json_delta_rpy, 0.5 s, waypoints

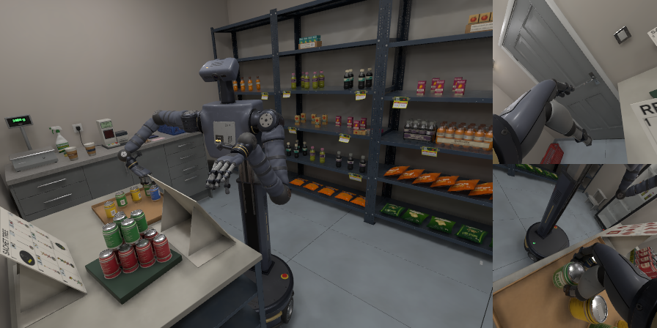R 188 -541 78, 0 0 -100, -16 99 0, 46, tips 15 16 124, 24 77 125, 6 76 125, -10 41 64, -21 39 58. L 538 224 328, 57 0 -82, -82 0 -57, 96, tips 15 12 123, 21 -106 124, 4 -106 125, -13 -107 122, -28 -104 102. Base. Camera 1188 694 694, -82 -45 -34, -45 89 -9

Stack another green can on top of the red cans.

{"right": {"position": {"x": 0.0, "y": 0.5, "z": 25.6}, "grip": 0.31, "thumb": {"thumb_x": 2.0, "thumb_y": 27.0, "thumb_z": -6.0}, "index": {"index_x": -1.0, "index_y": -15.0, "index_z": -3.0}, "middle": {"middle_x": 0.0, "middle_y": -14.0, "middle_z": -4.0}, "ring": {"ring_x": 0.1, "ring_y": 0.0, "ring_z": -5.5}, "little": {"little_x": 0.2, "little_y": 0.4, "little_z": -3.5}}, "left": {"position": {"x": 0.0, "y": 0.2, "z": 0.0}, "rotation": {"roll": 0.0, "pitch": 0.1, "yaw": 0.0}}}
